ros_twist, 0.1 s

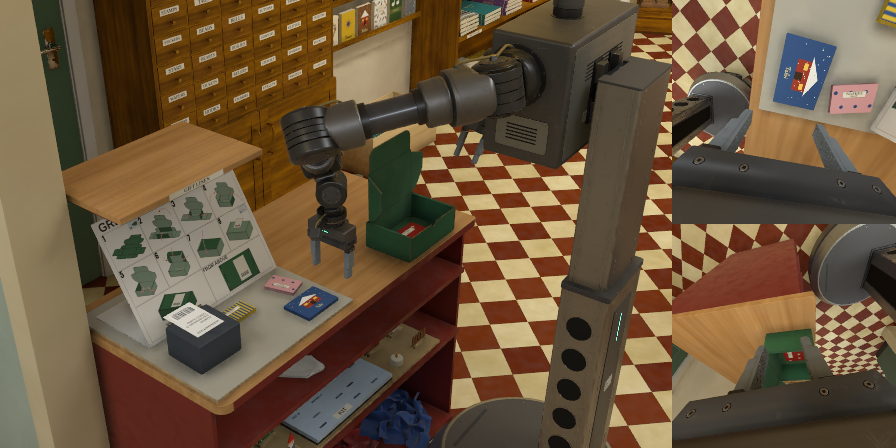R 389 -244 163, 13 41 -90, -99 1 -13, 46. L 409 352 96, 0 0 -100, 100 -2 0, 85. Base. Camera -655 1751 1213, 52 -69 -50, -80 -60 0

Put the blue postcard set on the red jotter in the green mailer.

right_twist: {linear: {x: 0.000, y: 0.000, z: 0.000}, angular: {x: 0.00, y: 0.00, z: 0.00}}
right_gripper: {position: 0.046}
left_twist: {linear: {x: 0.049, y: 0.174, z: -0.025}, angular: {x: 0.00, y: 0.00, z: 0.00}}
left_gripper: {position: 0.085}
cmd_vel: {linear: {x: 0.000, y: 0.000}, angular: {z: 0.00}}
